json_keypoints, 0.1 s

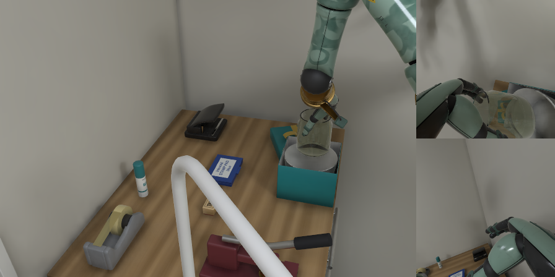R 389 -110 1246, -3 89 -46, 99 10 14, 81, tips 13 -10 103, 18 89 104, 3 90 105. L 385 157 1005, 35 6 -93, -38 92 -8, 68, tips 13 0 104, 18 -81 105, 3 -80 105. Camera -242 699 1484, 77 -34 -53, -43 -90 -5
{"right": {"points": [392.4, -216.1, 1301.4, 339.4, -114.9, 1239.0, 438.5, -104.6, 1252.6], "thumb": [12.6, -10.3, 103.3], "index": [17.8, 89.0, 104.3], "middle": [3.4, 89.6, 105.3]}, "left": {"points": [343.5, 149.6, 1117.7, 368.9, 197.8, 1002.0, 402.1, 116.5, 1009.0], "thumb": [12.7, 0.1, 104.5], "index": [17.9, -80.7, 105.0], "middle": [2.9, -80.4, 105.1]}}

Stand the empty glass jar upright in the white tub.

{"right": {"points": [391.9, -216.5, 1301.5, 339.1, -115.4, 1239.0, 438.2, -105.2, 1252.7]}, "left": {"points": [343.3, 149.4, 1100.2, 371.4, 190.7, 985.1, 399.1, 123.0, 990.9], "thumb": [13.9, -22.7, 104.0], "index": [17.0, -64.9, 105.9], "middle": [3.3, -73.9, 105.0]}}
